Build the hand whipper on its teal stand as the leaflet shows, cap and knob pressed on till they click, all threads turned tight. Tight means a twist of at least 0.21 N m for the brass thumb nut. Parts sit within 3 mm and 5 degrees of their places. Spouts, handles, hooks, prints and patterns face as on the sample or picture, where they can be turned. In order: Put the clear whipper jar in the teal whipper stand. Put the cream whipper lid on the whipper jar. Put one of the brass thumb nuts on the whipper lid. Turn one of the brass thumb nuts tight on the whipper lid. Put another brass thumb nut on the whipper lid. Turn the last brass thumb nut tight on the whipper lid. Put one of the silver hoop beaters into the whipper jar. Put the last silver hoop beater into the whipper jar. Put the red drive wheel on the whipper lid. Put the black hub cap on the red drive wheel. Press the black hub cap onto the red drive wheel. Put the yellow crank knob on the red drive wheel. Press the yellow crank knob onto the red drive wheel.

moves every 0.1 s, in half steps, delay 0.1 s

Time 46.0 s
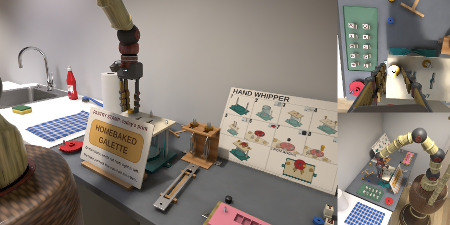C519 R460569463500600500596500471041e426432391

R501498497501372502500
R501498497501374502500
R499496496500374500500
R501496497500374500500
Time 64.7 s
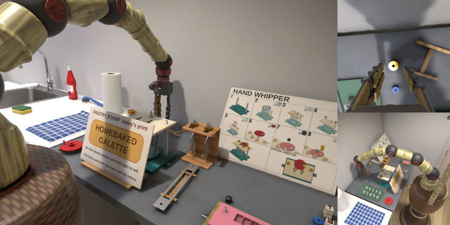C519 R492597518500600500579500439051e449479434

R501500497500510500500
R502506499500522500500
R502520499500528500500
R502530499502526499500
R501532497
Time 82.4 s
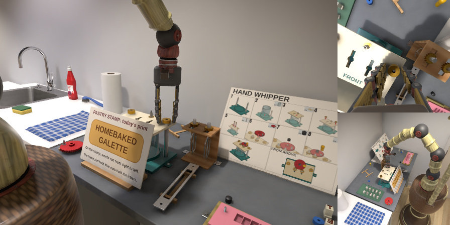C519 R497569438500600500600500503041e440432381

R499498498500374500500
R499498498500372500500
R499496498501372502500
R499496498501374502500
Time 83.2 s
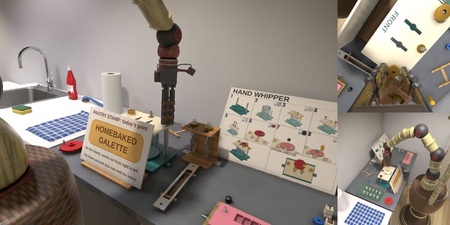C519 R497569438500600500473500596040e440432381

R501496497501456502500
hold
R499496498500498500500
hold
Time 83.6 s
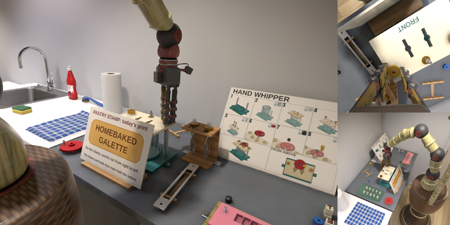C519 R497569438500600500454500589029e440433381

hold
R499496498500500500490
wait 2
R499496498500526500500
R499496498499556498500
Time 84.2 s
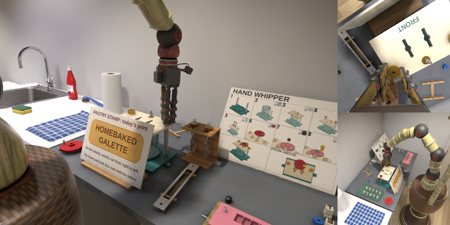C519 R497569438500600500455500589029e440433381

R499496498499590498500
R499496498499612498500
R499496498499624498500
R498496497499626498500
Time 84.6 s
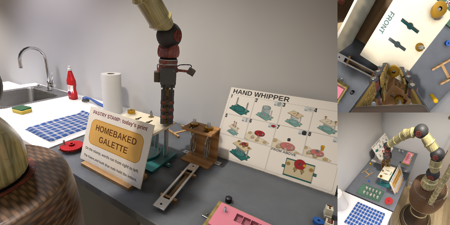C519 R497569438500600500519500598029e440432381

R498496497499628498500
R498496497499628498500
R498496497499628498500
R498496497500626500500
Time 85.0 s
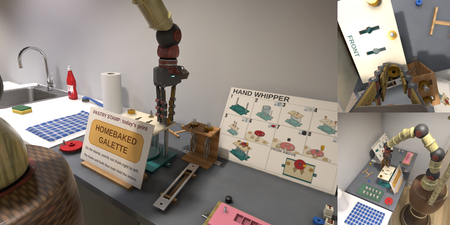C519 R497569438500600500582500558029e440432381

R498496497500626500500
R498496497500628500500
R498496497499628498500
R498496497499628498500
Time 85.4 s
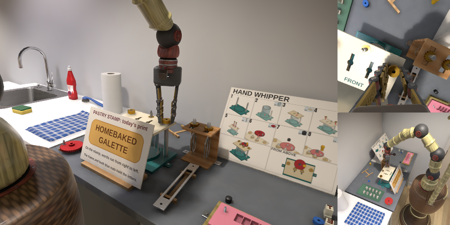C519 R497569438500600501593500463029e440432381

R498496497499626498500
R498496497499626498500
R498496497497628499500
R498498497497628499500
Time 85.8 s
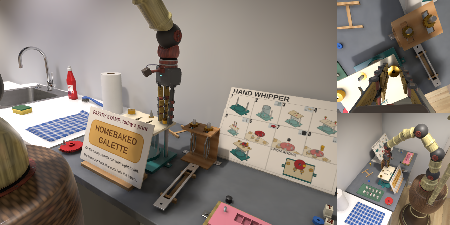C519 R497569438500600501531501405029e440432381

R496498498497628499500
R496498498499626498500
R496498498499626498500
R497498499498628501500
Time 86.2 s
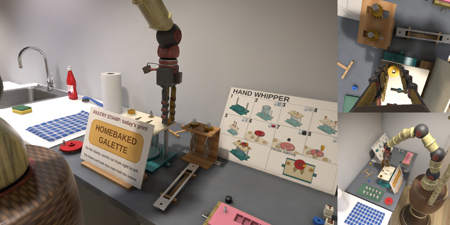C519 R497569438500600500447501415029e440432381

R499498498500628500500
R499498498500628500500
R499498498500626500500
R499498498499624498512
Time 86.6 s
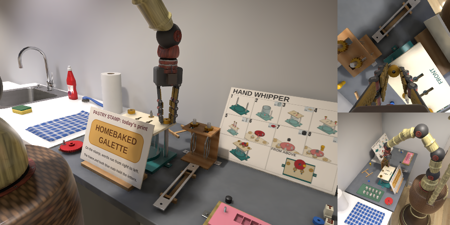C519 R497569437500600501401500488029e440433381

R499496498499604498500
R499496498500580500500
R499496498500546500500
R499498498500514500500
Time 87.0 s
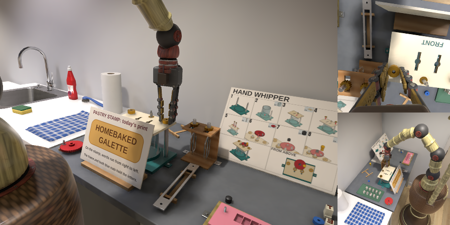C519 R497569438500600500412500547030e440433381

R499498498500476500500
R498498497500444500500
R498496497500410500500
R498496497500386500500
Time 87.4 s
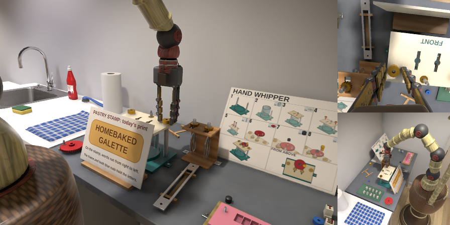C519 R497569438500600500405500532041e440433381

R499496498500376500500
R499498498501374502500
R499498498501374502500
R501498497501372502500
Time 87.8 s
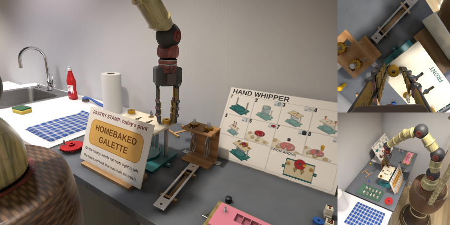C519 R497569438500600500414500450041e440433381

R501496497500372500500
R499496498500374500500
R499496498501374502500
R499496498501374502500
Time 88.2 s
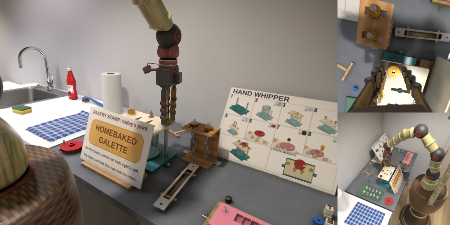C519 R497569438500600500473500404041e440433381

R501498497501372502500
R499498498500372500500
R498498497500374500500
R499496498501374502500
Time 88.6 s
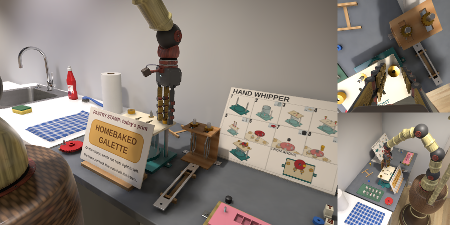C519 R497569438500600500566500425041e440433381

R499496498501374502500
R501496497501372502500
R498498497500372500500
R499498498500374500500
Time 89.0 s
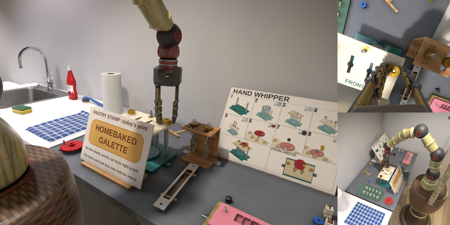C519 R497569438500600500600500503041e440433381

R499498498500374500500
R499496498501374502500
R499496498501372502500
R501496497501372502500
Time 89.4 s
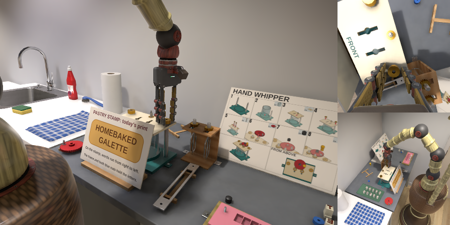C519 R497569438500600500562500578041e440433381

R501498497501372502500
R498498497501378502480
R498498497503396501500
R498496497502420499500
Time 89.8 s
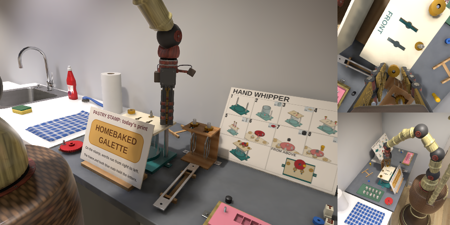C519 R497569438500600500490500600041e440433381

R499496498500454500500
R499496498500482500500
hold
hold
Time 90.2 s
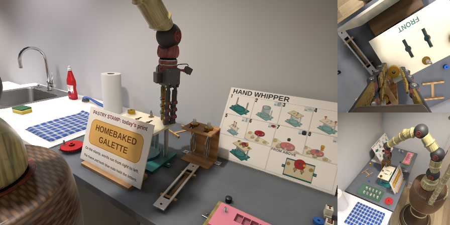C519 R497569438500600500454500589030e440433381

hold
hold
R499498498500526500500
R499498498500556500500
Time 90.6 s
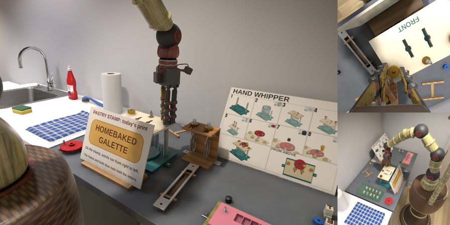C519 R497569438500600500455500589030e440433381

R499498498500590500500
R499498498499612498500
R499498498499624498500
R499498498499628498500
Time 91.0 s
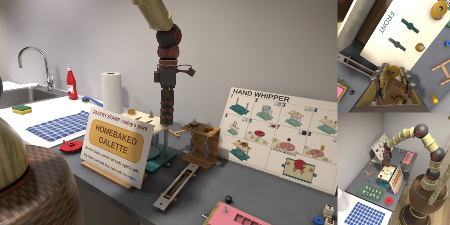C519 R497569438500600500518500598029e440433381

R501498497500628500500
R501498497499628498500
R499498496499626498500
R499498496499626498500
